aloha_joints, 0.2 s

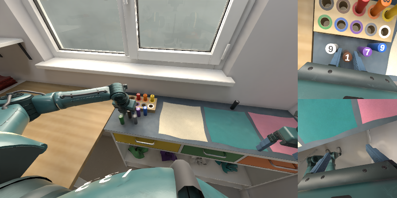R joints 31 72 -30 106 76 -96 25, 400 -413 878, 0 0 -100, 0 -100 0, 110. L joints 63 55 -78 111 56 -75 57, 480 238 829, 33 0 -94, 0 -100 0, 35. Torso joints 364. Base. Head 15 42. Camera 110 22 1299, 72 19 -67, 26 -97 0
[1.095, 0.959, -1.359, 1.933, 0.973, -1.306, 1.002, 0.31, 0.547, 1.252, -0.530, 1.852, 1.320, -1.683, 0.431, 1.00, 0.364, 0.000, 0.000, 0.000, 0.262, 0.732]

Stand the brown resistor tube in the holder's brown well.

[1.089, 0.959, -1.361, 1.932, 0.968, -1.301, 1.004, 0.31, 0.548, 1.253, -0.530, 1.852, 1.321, -1.683, 0.431, 1.00, 0.364, 0.000, 0.000, 0.000, 0.262, 0.732]
